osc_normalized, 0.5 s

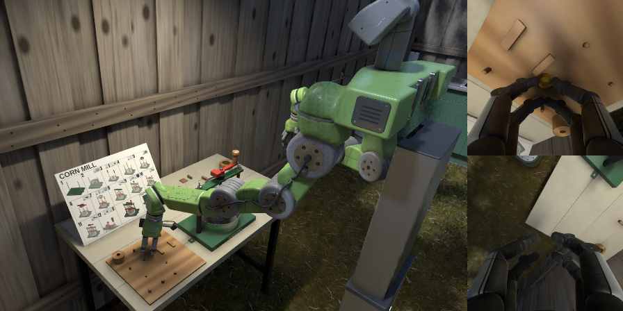R 458 -377 290, 8 -12 -99, 82 57 0, 19, tips 18 -18 146, 18 18 146, -18 18 146, -18 -18 146. L 608 328 21, 12 12 -99, -71 70 0, 17, tips 18 16 147, 18 -17 146, -18 -7 143, -18 6 143. Base. Camera -210 862 932, 56 -69 -46, -75 -66 7

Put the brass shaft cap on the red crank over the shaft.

[0.000, 0.000, 0.000, 0.000, 0.000, 0.000, 0.69, 0.000, 0.000, 0.000, 0.000, 0.000, 0.000, 0.000, 0.000, 0.000, 0.000, 0.000, 0.000, -0.001, 0.005, 0.139, 0.000, 0.000, 0.000, 0.97, 0.000, 0.000, 0.000, 0.000, 0.000, 0.000, 0.000, 0.000, 0.000, 0.000, 0.000, 0.000, 0.000, 0.000, 0.000]
